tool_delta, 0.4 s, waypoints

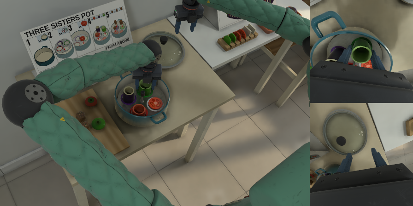R 227 955 1019, 0 100 0, 95 0 30, 58. L 69 1062 783, 0 100 0, 100 0 3, 54. Base. Camera 1917, 9 83 55, 99 -10 0

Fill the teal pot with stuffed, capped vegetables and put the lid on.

R500500500500500500500 L499501501500500500515 B500500500
